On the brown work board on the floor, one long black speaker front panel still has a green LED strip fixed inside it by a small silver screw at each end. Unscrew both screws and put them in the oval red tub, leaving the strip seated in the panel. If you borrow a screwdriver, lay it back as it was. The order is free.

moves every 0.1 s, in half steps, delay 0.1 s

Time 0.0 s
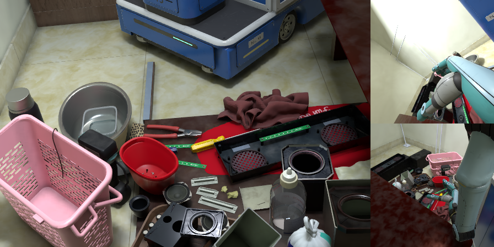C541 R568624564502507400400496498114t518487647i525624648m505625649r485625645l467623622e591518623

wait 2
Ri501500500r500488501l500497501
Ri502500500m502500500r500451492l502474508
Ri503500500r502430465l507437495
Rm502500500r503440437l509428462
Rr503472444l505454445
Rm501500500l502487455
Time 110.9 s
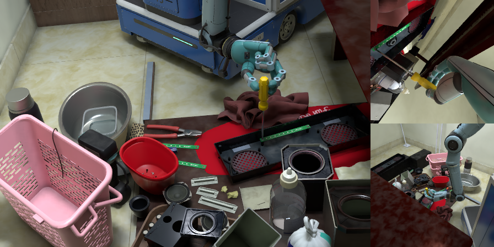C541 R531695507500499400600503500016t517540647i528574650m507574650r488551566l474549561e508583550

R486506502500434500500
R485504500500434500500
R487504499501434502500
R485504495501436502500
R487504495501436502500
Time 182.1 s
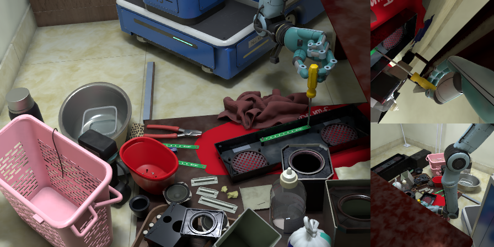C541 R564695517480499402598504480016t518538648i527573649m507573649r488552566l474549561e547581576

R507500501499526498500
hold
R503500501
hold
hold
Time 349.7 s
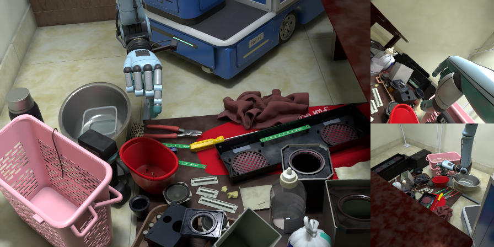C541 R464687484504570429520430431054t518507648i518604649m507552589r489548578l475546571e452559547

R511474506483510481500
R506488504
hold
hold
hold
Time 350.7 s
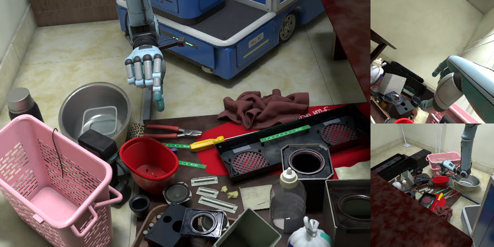C541 R467682485508562422506422438053t518507648i518604649m507552589r489548578l475546571e456562548

hold
hold
hold
hold
hold
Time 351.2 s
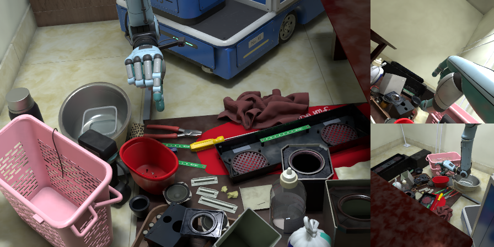C541 R467682485508562422506421438053t518507648i518604649m507552589r489548578l475546571e456562548

done
